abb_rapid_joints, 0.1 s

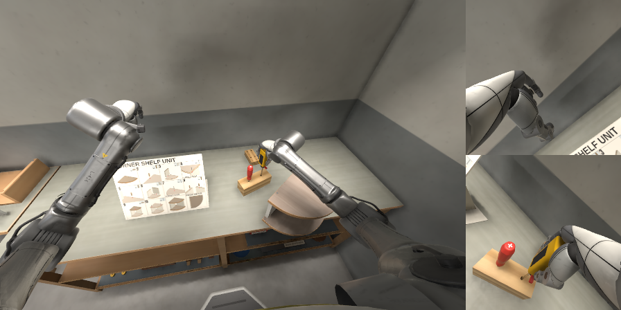R joints 25 36 -25 102 33 -68 18, 678 -262 207, 4 2 -100, 94 33 4, 35, tips 14 23 134, 25 74 135, 8 75 135, -12 69 131. L joints 37 36 -22 122 11 -89 35, 692 254 467, 42 13 -90, -91 9 -41, 42, tips 12 -11 131, 16 -91 132, 7 -47 80, -11 -44 71. Torso joints 931. Base. Head -9 45. Camera 138 -13 812, 70 -11 -71, -16 -99 0
T_ROB_R: MoveAbsJ [24.9,35.6,-25.2,102.1,33.0,-68.0,18.0], vmax, fine, tool0;
T_ROB_R: g_MoveTo 35.3;
T_ROB_R: Set_thumb [14.1,23.2,133.6];
T_ROB_R: Set_index [24.8,74.2,135.3];
T_ROB_R: Set_middle [7.6,75.1,135.2];
T_ROB_R: Set_ring [-12.5,69.5,131.2];
T_ROB_L: MoveAbsJ [37.5,36.4,-22.4,122.2,11.1,-89.1,35.2], vmax, fine, tool0;
T_ROB_L: g_MoveTo 42.1;
T_ROB_L: Set_thumb [12.3,-10.7,130.9];
T_ROB_L: Set_index [16.2,-91.0,131.9];
T_ROB_L: Set_middle [6.8,-46.9,80.2];
T_ROB_L: Set_ring [-10.8,-43.6,71.1];
Set_torso [930.9];
Set_base [0.0,0.0,0.0];
Set_head [-9.1,44.6];

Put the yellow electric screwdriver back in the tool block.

T_ROB_R: MoveAbsJ [24.5,35.2,-25.5,101.1,32.5,-66.9,17.6], vmax, fine, tool0;
T_ROB_R: g_MoveTo 20.2;
T_ROB_R: Set_thumb [17.1,73.2,111.6];
T_ROB_R: Set_index [21.9,45.2,124.3];
T_ROB_R: Set_middle [6.4,58.8,129.3];
T_ROB_R: Set_ring [-11.5,62.8,129.1];
T_ROB_L: MoveAbsJ [37.5,36.4,-22.4,122.1,11.0,-89.1,35.2], vmax, fine, tool0;
T_ROB_L: g_MoveTo 42.2;
T_ROB_L: Set_thumb [12.1,-10.6,130.9];
T_ROB_L: Set_index [15.7,-91.1,131.5];
T_ROB_L: Set_middle [6.8,-47.4,79.9];
T_ROB_L: Set_ring [-10.8,-43.5,70.7];
Set_base [0.1,0.0,0.0];
